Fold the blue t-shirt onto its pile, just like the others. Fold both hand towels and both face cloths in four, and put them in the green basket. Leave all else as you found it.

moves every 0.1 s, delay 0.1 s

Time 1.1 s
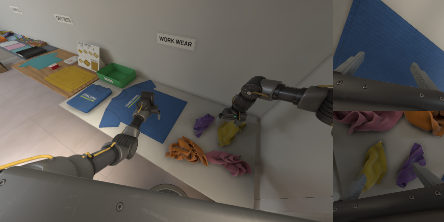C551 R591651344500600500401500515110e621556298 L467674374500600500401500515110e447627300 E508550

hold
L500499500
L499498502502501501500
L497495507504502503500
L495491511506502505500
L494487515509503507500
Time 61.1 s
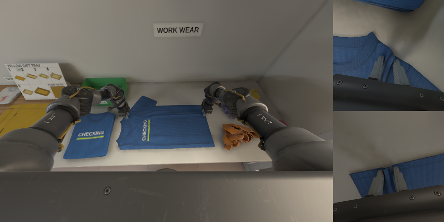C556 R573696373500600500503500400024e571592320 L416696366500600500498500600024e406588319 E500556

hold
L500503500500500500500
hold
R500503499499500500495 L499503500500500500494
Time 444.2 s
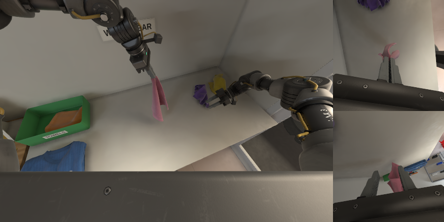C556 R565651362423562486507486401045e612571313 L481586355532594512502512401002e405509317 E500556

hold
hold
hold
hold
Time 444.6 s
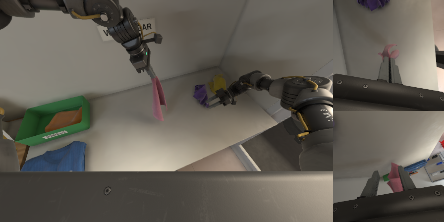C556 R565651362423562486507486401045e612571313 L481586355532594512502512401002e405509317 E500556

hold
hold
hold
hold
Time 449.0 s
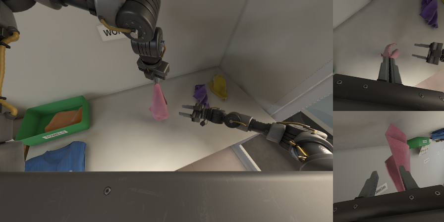C556 R518648351411524538461500408051e621605284 L485590350503594535591512460002e427502317 E500556

R490507506500502501500 L500515500
R490507506501502502500 L500515500
R492506505 L500512500
R494505504500501501500 L500509500
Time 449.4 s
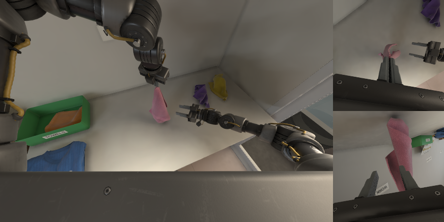C556 R513652353411521540459500409051e616608285 L485596350503594534591512460002e428506319 E500556

hold
hold
hold
hold
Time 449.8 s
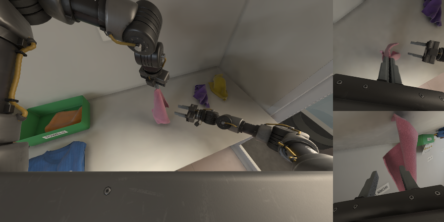C556 R512653354411521541458499409051e615609285 L485598350503594534591512460002e428507320 E500556

L499500500
hold
hold
hold
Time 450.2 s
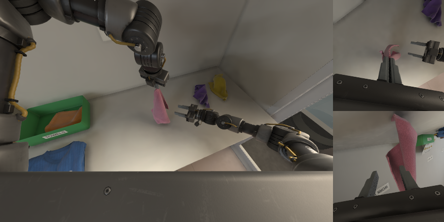C556 R512652354411521541458499409051e616609285 L485598350503594534591512460002e428507320 E500556

R500500500
hold
hold
hold
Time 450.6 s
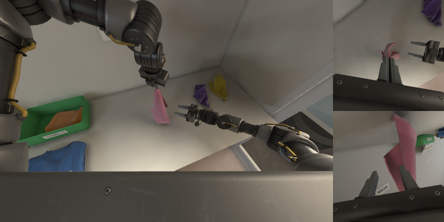C556 R512653354411521541458499409051e615609286 L485598350503594534591512460002e428507320 E500556

hold
hold
hold
hold
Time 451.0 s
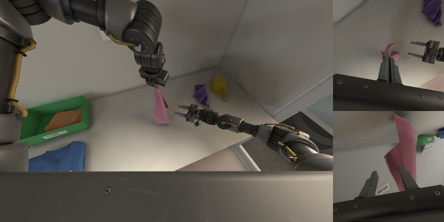C556 R512653354411521541458499409051e615609286 L485598350503594534591512460002e428507320 E500556

hold
hold
R496501502501501500497
R492503504501502501500
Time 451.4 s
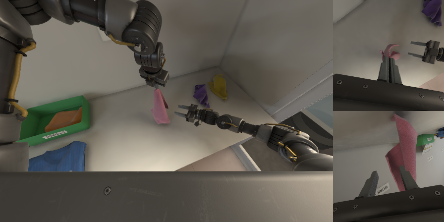C556 R512653354411521541458499409051e615609286 L485598350503594534591512460002e428507320 E500556

R487506506501504501500
R485507507501505501496e485510503
R484507507500505502500
R485505508500504502500
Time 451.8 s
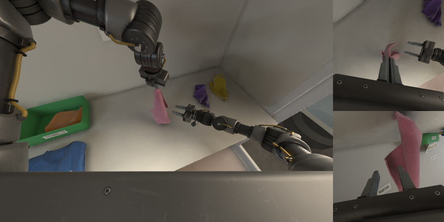C556 R507655357413519546453500412044e609614287 L485598350503594534591512460002e428507320 E500556

R486504507500503501500
R487503507501501500497
R488503507
R488502506500500500500
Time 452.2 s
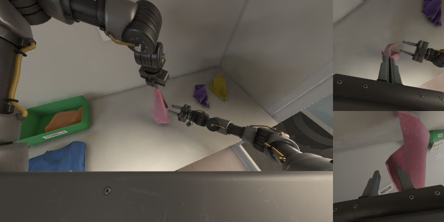C556 R501657360414517549450500413041e603616288 L485598350503594534591512460002e428507320 E500556

R489502506
R490501505500500500497
R493501505
R494501503
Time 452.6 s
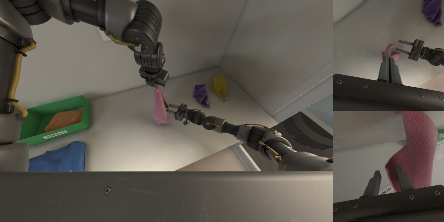C556 R497658362415517549450500413038e599617290 L485598350503594534591512460002e428507320 E500556

hold
hold
hold
hold
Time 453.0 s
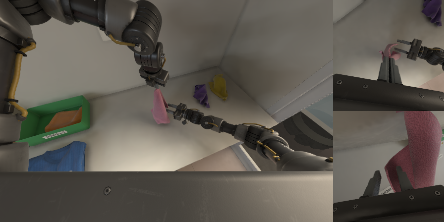C556 R496658363414517549450500413038e598618291 L485598350503594534591512460002e428507320 E500556

hold
hold
R497499504500500500495
R495499507500500500486
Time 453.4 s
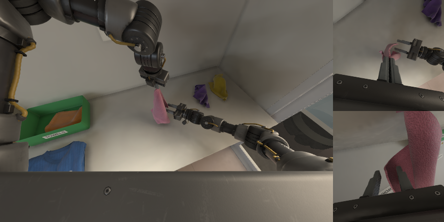C556 R495658363415517549450500413033e597618291 L485598350503594534591512460002e428507320 E500556

R495499506
R498500503
R500500502
hold
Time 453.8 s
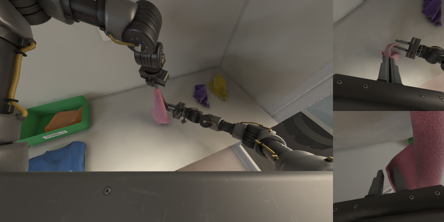C556 R494658365414517549450500413024e596617292 L485598350503594534591512460002e428507320 E500556

hold
R500500500500500500486
hold
hold
hold
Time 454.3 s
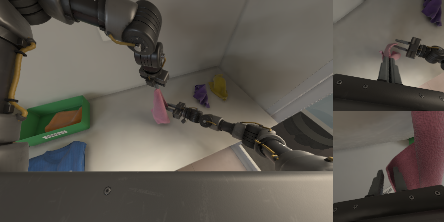C556 R494658365414517549450500413011e596617292 L485598350503594534591512460002e428507320 E500556

R500499499
hold
hold
hold
